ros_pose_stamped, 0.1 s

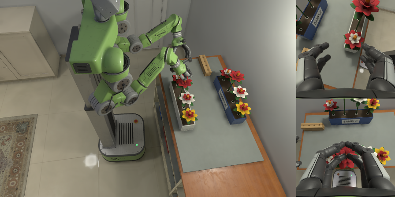R 495 -11 328, 62 5 -78, 8 -100 0, 0, tips 18 -8 146, 18 6 146, -18 9 146, -18 -4 146. L 490 183 273, 21 -59 -78, -94 -34 1, 82, tips 18 48 147, 18 -49 147, -18 -50 147, -18 50 147. Base. Camera 179 -794 1314, 5 53 -85, 100 -6 2
right_pose: {position: {x: 0.4947, y: -0.0111, z: 0.3276}, orientation: {x: -0.943, y: -0.037, z: -0.330, w: 0.014}}
right_gripper: {position: 0.0000}
right_thumb: {thumb_x: 0.0184, thumb_y: -0.0076, thumb_z: 0.1458}
right_index: {index_x: 0.0184, index_y: 0.0056, index_z: 0.1463}
right_middle: {middle_x: -0.0184, middle_y: 0.0088, middle_z: 0.1464}
right_ring: {ring_x: -0.0184, ring_y: -0.0044, ring_z: 0.1457}
left_pose: {position: {x: 0.4896, y: 0.1831, z: 0.2731}, orientation: {x: 0.773, y: -0.541, z: 0.270, w: 0.192}}
left_gripper: {position: 0.0816}
left_thumb: {thumb_x: 0.0183, thumb_y: 0.0482, thumb_z: 0.1468}
left_index: {index_x: 0.0184, index_y: -0.0495, index_z: 0.1465}
left_middle: {middle_x: -0.0184, middle_y: -0.0496, middle_z: 0.1466}
left_ring: {ring_x: -0.0184, ring_y: 0.0498, ring_z: 0.1468}
base: {forward: 0.0000, left: 0.0000, turn_left: 0.000}

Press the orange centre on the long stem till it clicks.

right_pose: {position: {x: 0.5166, y: -0.0160, z: 0.3310}, orientation: {x: -0.944, y: -0.026, z: -0.330, w: 0.011}}
right_gripper: {position: 0.0363}
right_thumb: {thumb_x: 0.0184, thumb_y: -0.0299, thumb_z: 0.1469}
right_index: {index_x: 0.0184, index_y: 0.0293, index_z: 0.1473}
right_middle: {middle_x: -0.0184, middle_y: 0.0294, middle_z: 0.1469}
right_ring: {ring_x: -0.0184, ring_y: -0.0291, ring_z: 0.1467}
left_pose: {position: {x: 0.5069, y: 0.1899, z: 0.2912}, orientation: {x: 0.774, y: -0.541, z: 0.270, w: 0.191}}
left_gripper: {position: 0.0603}
left_thumb: {thumb_x: 0.0183, thumb_y: 0.0379, thumb_z: 0.1468}
left_index: {index_x: 0.0184, index_y: -0.0371, index_z: 0.1465}
left_middle: {middle_x: -0.0184, middle_y: -0.0373, middle_z: 0.1466}
left_ring: {ring_x: -0.0184, ring_y: 0.0385, ring_z: 0.1468}
base: {forward: 0.0000, left: 0.0001, turn_left: 0.000}
